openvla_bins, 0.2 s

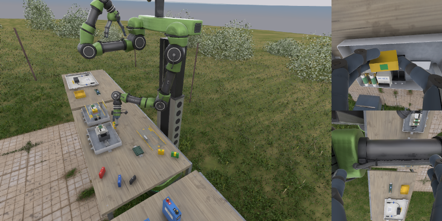R -362 -550 1152, -4 84 54, -75 33 -58, 126, tips 0 -75 146, 12 74 147, -12 74 147. L -410 108 1296, -27 78 56, 33 62 -71, 32, tips 0 24 145, 12 -19 145, -12 -30 147. Base. Camera 1800, 4 -84 -54

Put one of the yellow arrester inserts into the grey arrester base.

128 128 128 128 128 128 255 128 128 128 128 128 128 128 128 128 115 130 117 115 180 137 35 128 128 128 128 128 128 128 128 128 128 128 128
